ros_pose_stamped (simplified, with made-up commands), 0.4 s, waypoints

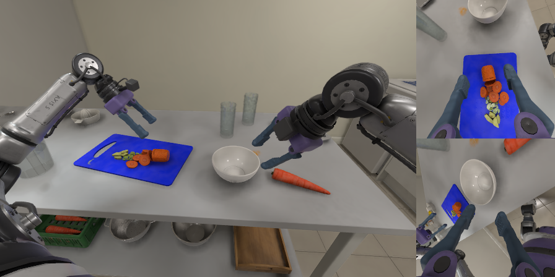R 473 131 1073, 11 54 -83, -54 -67 -51, 42. L 426 492 1056, 35 -47 -81, -85 -52 -6, 70. Camera 114 50 1329, 70 47 -54, 56 -83 0
right_pose: {position: {x: 0.4731, y: 0.1314, z: 1.0727}, orientation: {x: -0.913, y: 0.289, z: 0.030, w: 0.286}}
right_gripper: {position: 0.0422}
left_pose: {position: {x: 0.4260, y: 0.4919, z: 1.0563}, orientation: {x: 0.826, y: -0.473, z: 0.282, w: 0.124}}
left_gripper: {position: 0.0700}

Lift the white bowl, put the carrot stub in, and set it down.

right_pose: {position: {x: 0.4949, y: 0.1617, z: 0.9846}, orientation: {x: -0.925, y: 0.240, z: -0.075, w: 0.284}}
left_pose: {position: {x: 0.4412, y: 0.4873, z: 0.9758}, orientation: {x: 0.820, y: -0.511, z: 0.242, w: 0.087}}
